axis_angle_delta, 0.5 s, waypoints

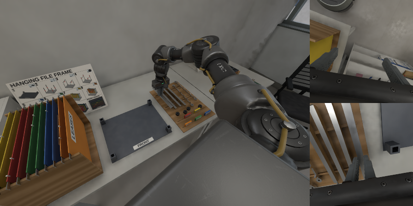R 585 -467 69, 1 0 -100, 12 99 0, 13. L 409 441 302, 0 0 -100, 0 100 0, 110. Base. Head -38 47. Camera 114 -50 643, 54 -42 -73, -62 -79 0

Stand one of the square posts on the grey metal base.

right position: 1.2 8.2 8.9; rotation: 0.68 -0.21 0.70 24.6; gripper: 0.0
left position: 0.0 0.1 0.0; rotation: -0.56 -0.83 0.06 0.1
